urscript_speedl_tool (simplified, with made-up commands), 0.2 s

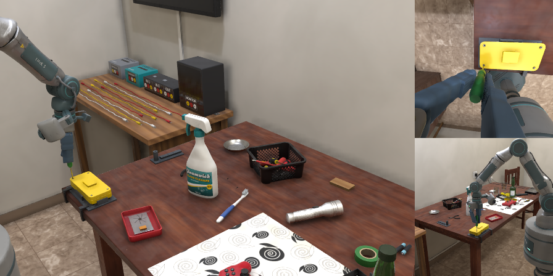R -492 657 1306, -12 99 0, 40 5 -92, 17. Base. Camera 780, -2 42 91, 100 5 0

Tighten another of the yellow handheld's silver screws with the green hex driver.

speedl(in_tool([0.002, 0.002, 0.005, 0.00, 0.00, 0.00]), a=5)
rq_move(255)
set_base([0.000, 0.000, 0.00])
